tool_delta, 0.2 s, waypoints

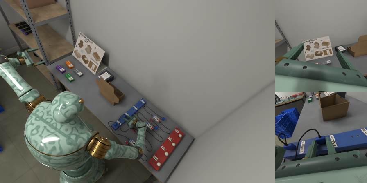R 116 1340 678, -66 46 59, 67 -1 75, 31. L -642 990 1003, 73 7 68, 60 41 -69, 110. Base. Camera 1394, 14 80 59, 99 -17 0

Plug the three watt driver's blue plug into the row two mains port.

R479499512500496500469 L500500501500500501500 B500500500
